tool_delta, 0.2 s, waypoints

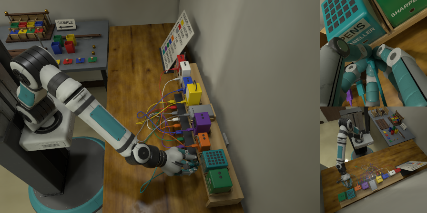R 135 795 341, 81 58 9, -57 82 -8, 7, tips 0 -18 144, 11 -5 149, 5 6 146, -6 5 147, -13 -4 148. Base. Camera 906, 1 78 63, 100 -1 0

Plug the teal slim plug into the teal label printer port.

R500500500500500500493t500503499i485506491m493491493r508493494l513504493 B500500500
